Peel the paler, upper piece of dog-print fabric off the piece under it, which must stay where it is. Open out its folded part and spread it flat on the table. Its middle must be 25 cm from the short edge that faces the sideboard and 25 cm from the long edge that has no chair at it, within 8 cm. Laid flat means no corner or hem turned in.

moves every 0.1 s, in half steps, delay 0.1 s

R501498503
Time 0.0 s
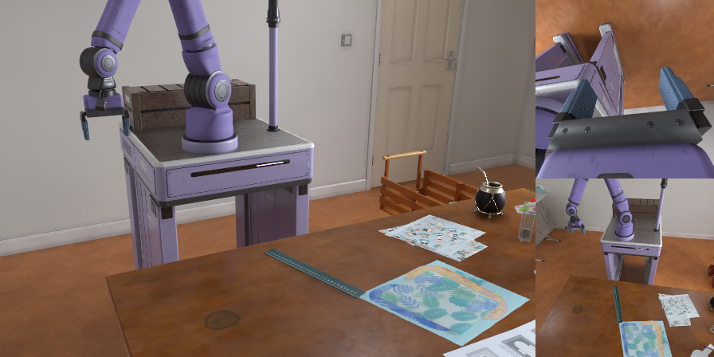C519 R388583580499600500410499457094e428452633

R506500501
R514502499500502500490
R530504496500506500500
R545508494500508500488
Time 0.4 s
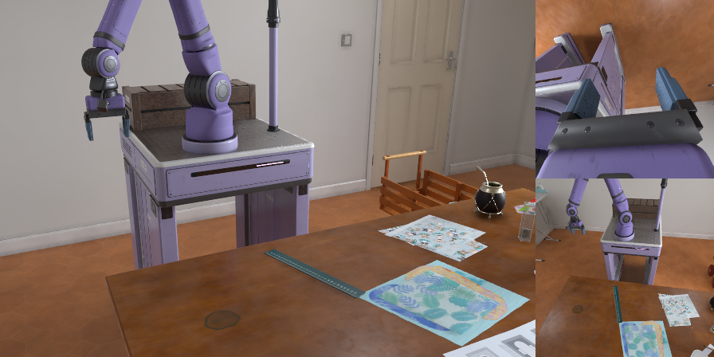C519 R390584580499600500409499458084e428452633

R563514490500510500500
R581518487503512499486
R595520483503514499500
R606524480500516500488
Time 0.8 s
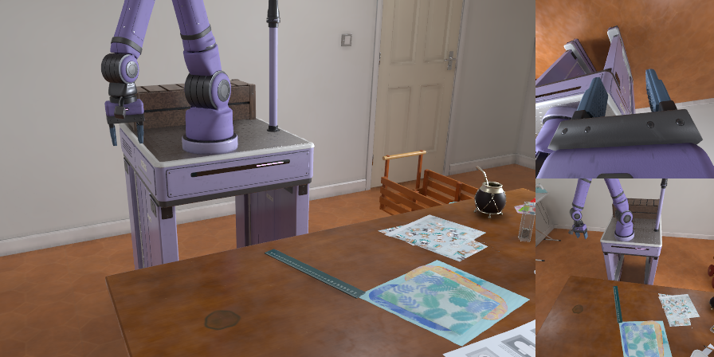C519 R405588576500600501406500466058e432452630

R610524480500518500500
R613524484503518499493
R615526485503518499500
R614526487501518498497
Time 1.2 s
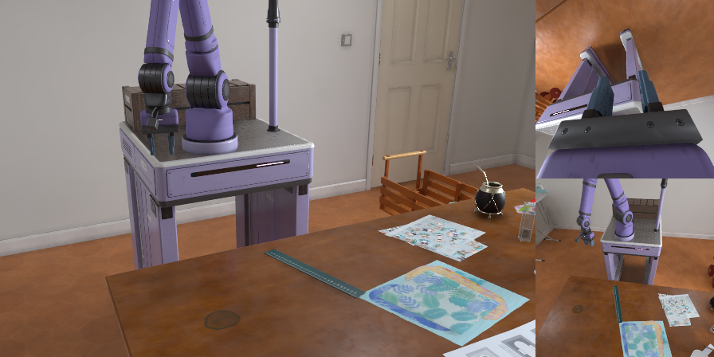C519 R430594571500600503402500479039e440454623

R614526489501518498500
R613526495501518498500
R615526496501518498500
R614526498501518498500
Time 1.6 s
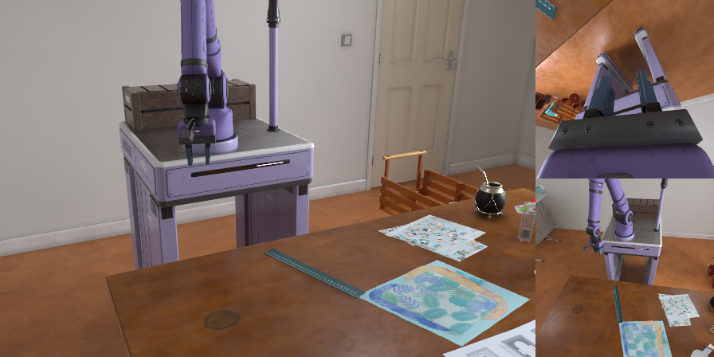C519 R456600569501600503400501493036e451457615

R616526499500518500500
R616526502502518501500
R614524505503518499500
R613526507501518498500
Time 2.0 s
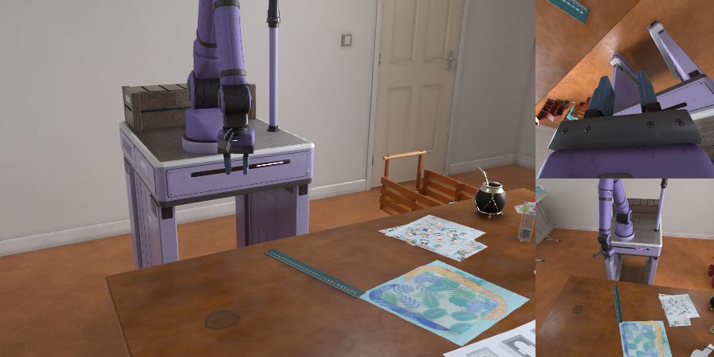C519 R482606568501600505400501507036e466461608

R612526509501518498500
R616526511501518498500
R613526512501518498500
R615528513501518498500
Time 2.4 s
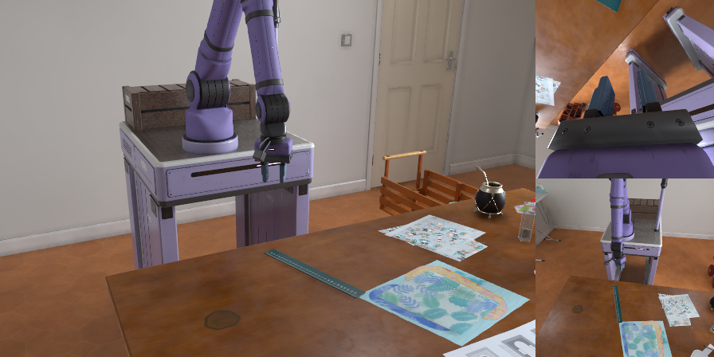C519 R507613570503600506402501521036e483467605

R614526514501518498500
R615526517501518498500
R612526518501518498500
R612526518501518498500
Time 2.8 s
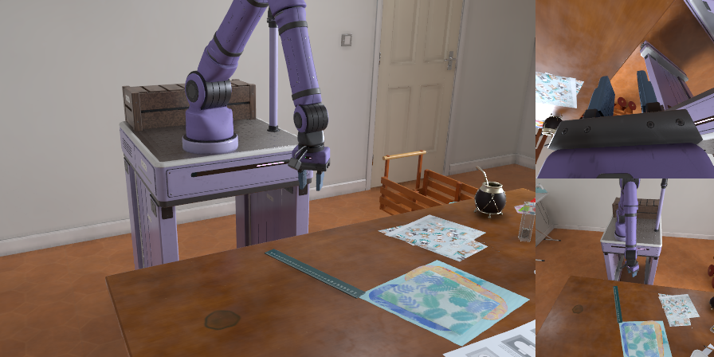C519 R533619573504600507406502534036e501475606

R613526521501518498500
R613526523500518500500
R612526522500518500500
R613526523501518498500
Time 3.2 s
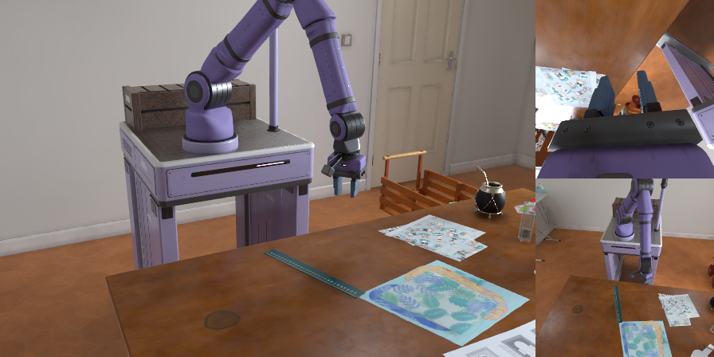C519 R558625577505600507412501547036e518484611

R612526522501518498500
R614526526501518498500
R612526525501518498500
R611526524501518498500
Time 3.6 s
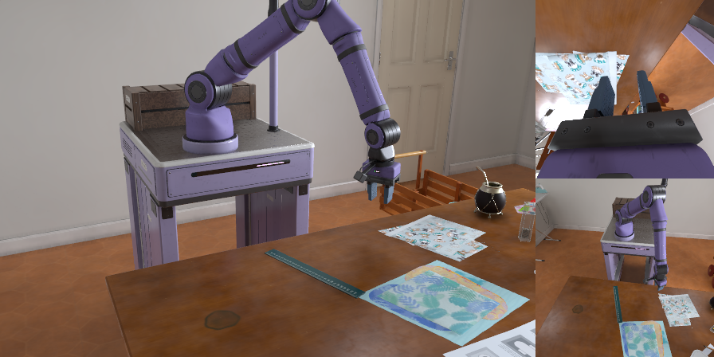C519 R584632582506600507419501559036e533495618

R613526528501518498500
R613526528501518498500
R607528527501516498500
R603534525501516498500
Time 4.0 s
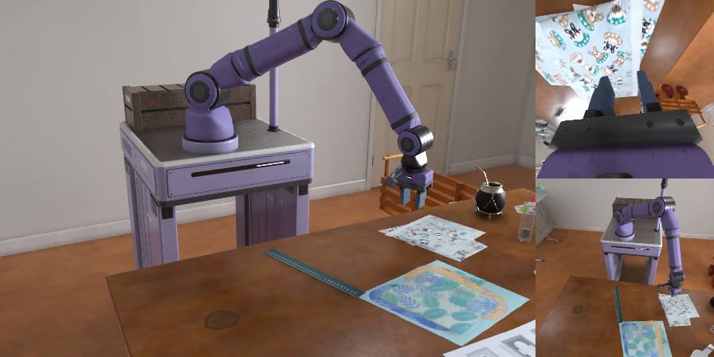C519 R609638587508599508428500570036e547509626

R594538521501514498500
R582540517501510498500
R565538512501508498500
R549536507
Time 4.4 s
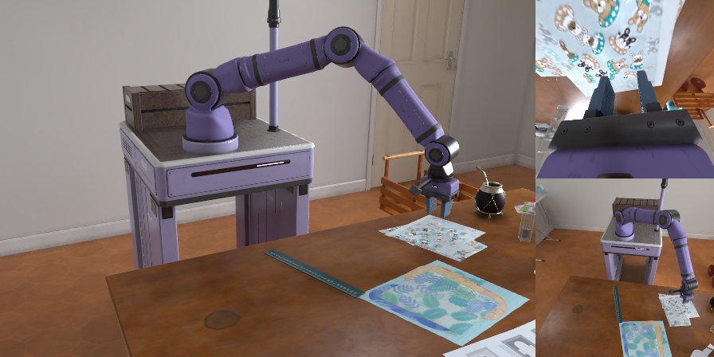C519 R629647592509599508436499576036e556528631

R531528502499502497500
R518522501
R507510500
R500504500
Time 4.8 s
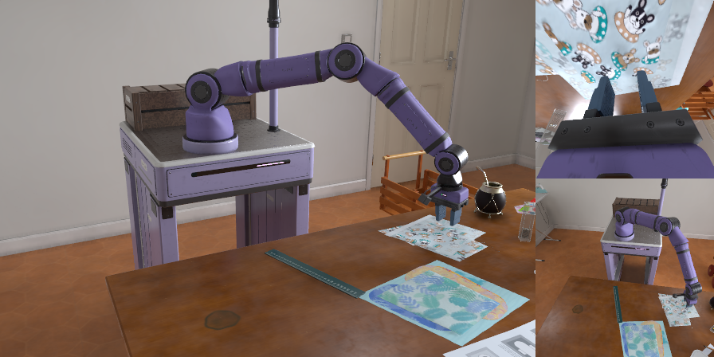C519 R635653592510599508437500578036e560539631

hold
hold
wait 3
R497494501
hold
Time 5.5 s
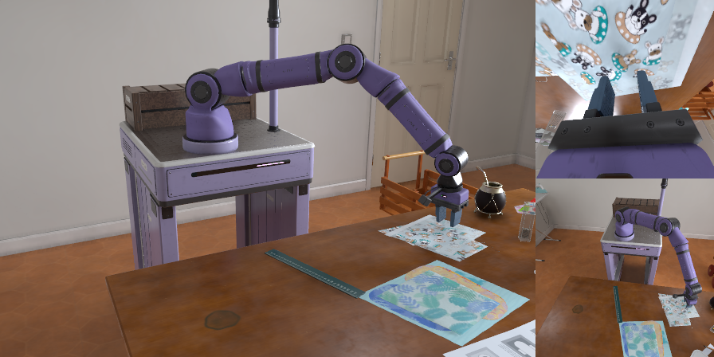C519 R636654592510599508437500578036e560540631

hold
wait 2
R499500497
R500502496
R503502495
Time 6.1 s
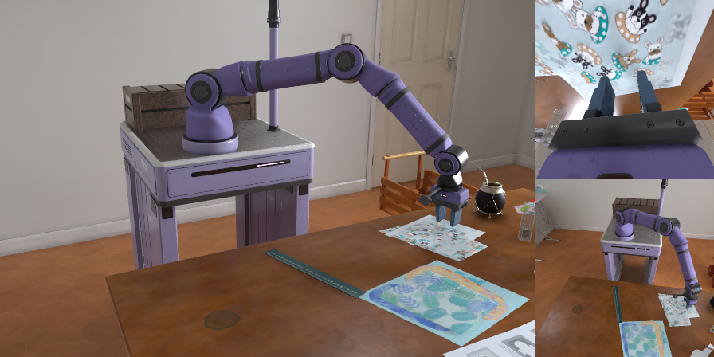C519 R636654592510599508437500578036e560540631

R503502495499502502500
R501504494
R503504495
R501504494
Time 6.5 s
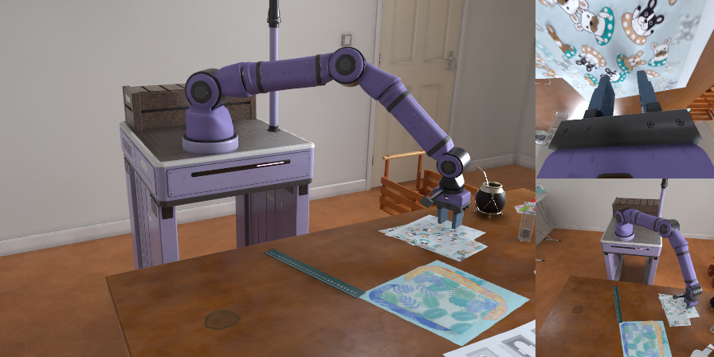C519 R637655591509599507437500578036e560542630

R502504497
R501504498
R498506499
R497508501
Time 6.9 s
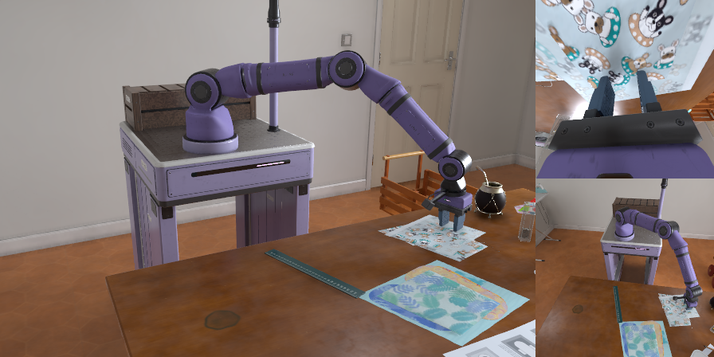C519 R637656590509599507438500578036e560545630

R499510502
R497498501
hold
hold
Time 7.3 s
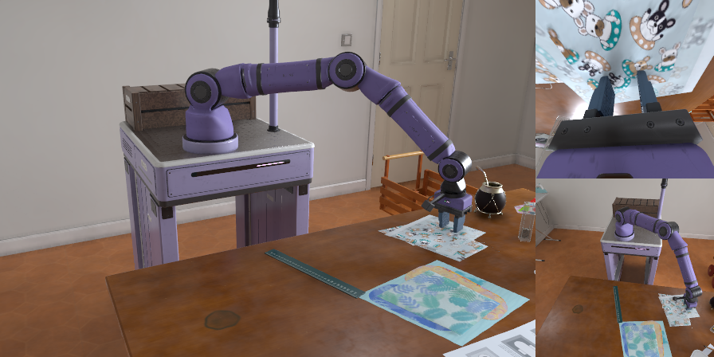C519 R637657589509599507438500578036e560545630

hold
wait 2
R499498502500500500490
R499498502500500500490
R499498502500500500490
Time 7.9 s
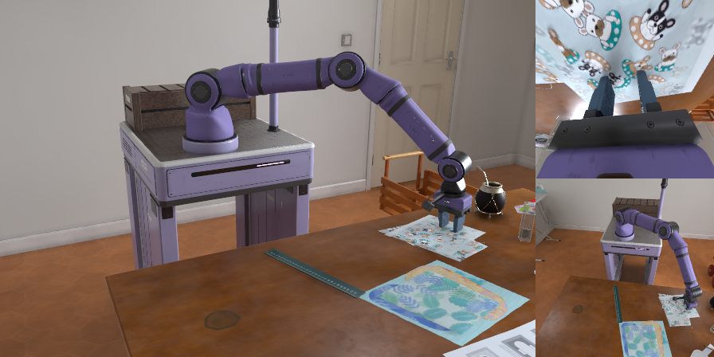C519 R637657589509599507438500578027e560545629

R497498501501500498494
hold
R497498501500500500500
hold
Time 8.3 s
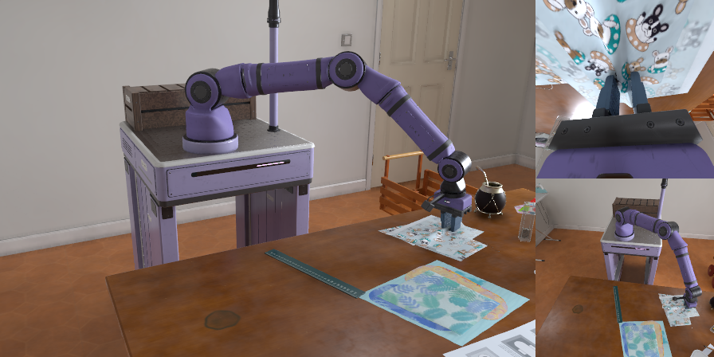C519 R637657589509599508438500578020e560545629

R499498502500500500490
hold
hold
R497498501500500500497
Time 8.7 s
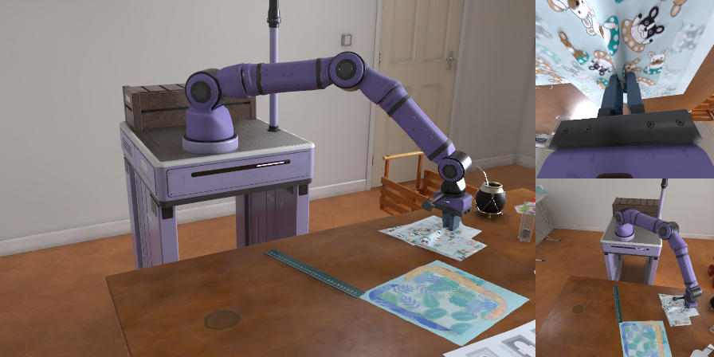C519 R637657589509599508438500578010e560545629

hold
hold
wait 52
R499494502
R499490502
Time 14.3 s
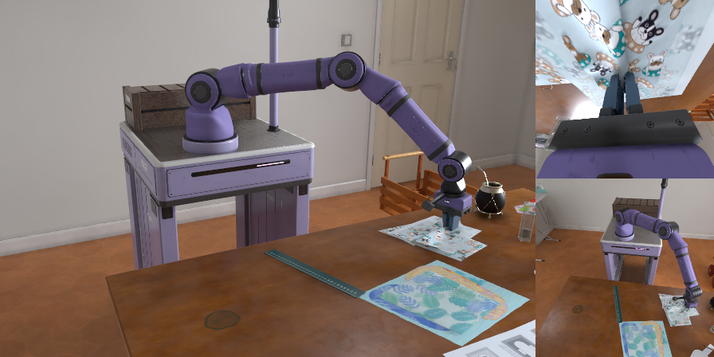C519 R637657589509599508438500578007e560545629

R497482498
R491468495
R487456490
R484450488
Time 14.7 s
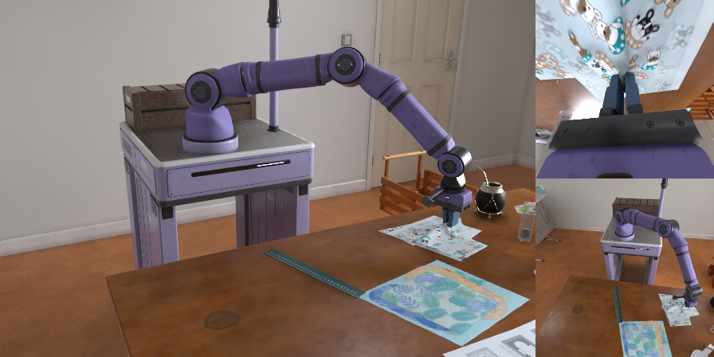C519 R636652589509599508437500578007e560542629

R484454488
R484464491
R490478494
R495488497
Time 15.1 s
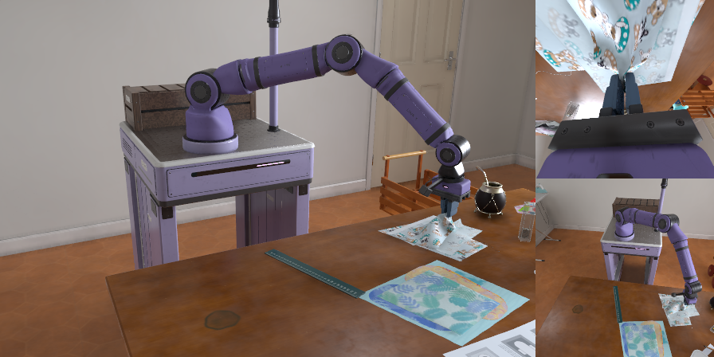C519 R633644586509599508437500578007e558533629

hold
hold
hold
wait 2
R494490499
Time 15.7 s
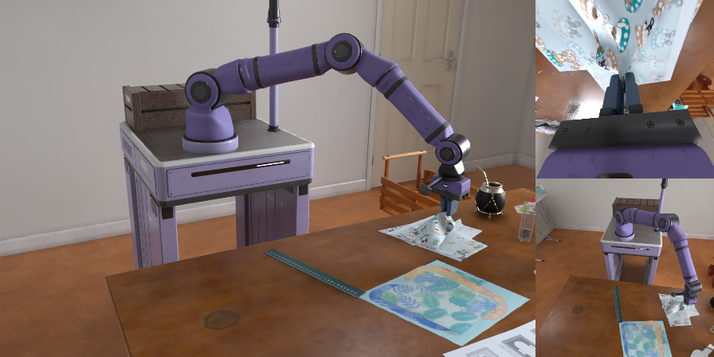C519 R633643586509599508437500578007e557532629

R490482494501500498500
R482472487
R472462480502500497500
R465448473
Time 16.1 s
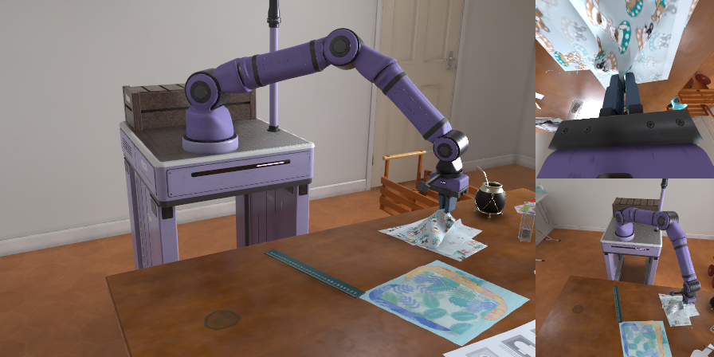C519 R630639584510599508437500578007e556529628

R457438466503500495500
R452430463506500494500
R444424457506500494500
R442424456507500492500
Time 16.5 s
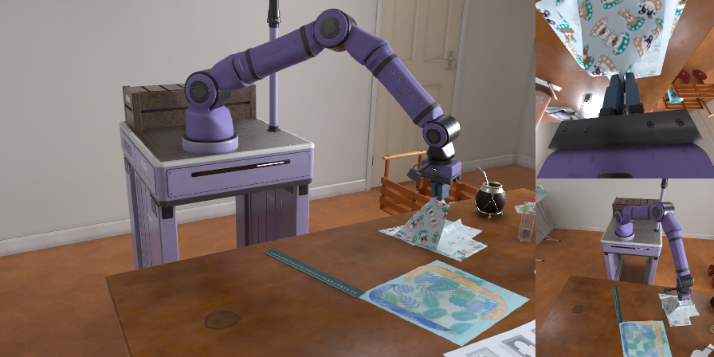C519 R621626576514598511437500578007e548515622

R440426452507500492500
R437430448507500492500
R438438451508498491500
R437448445508498491500
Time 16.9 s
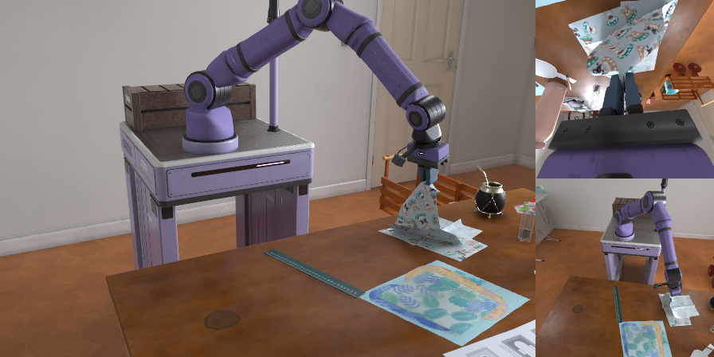C519 R607610565520597516437500578007e536501615

R434458442507498492500
R432468438507496492500
R428476433507496492500
R428486429507498492500
